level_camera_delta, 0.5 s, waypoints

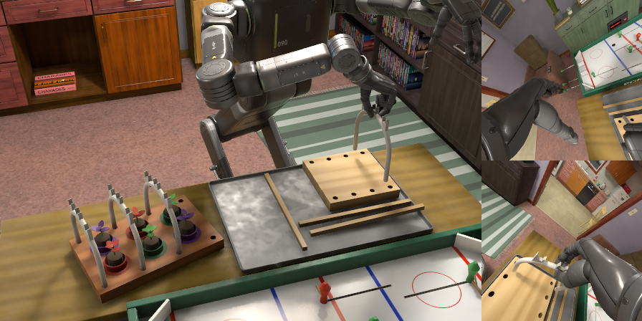R 334 753 1269, 6 100 1, 96 -6 28, 8, tips 15 35 124, 23 57 126, 6 58 125, -10 40 59, -21 40 53. L 475 553 1205, 0 100 0, -50 -1 87, 96, tips 15 12 123, 21 -106 124, 4 -106 125, -13 -107 122, -28 -104 102. Base. Camera 979, -1 58 82, 100 2 0

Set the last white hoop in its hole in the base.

R380492453500492500492t502512497i499493497m500496498r499502497l500502497 L498500499500500500500 B500500500
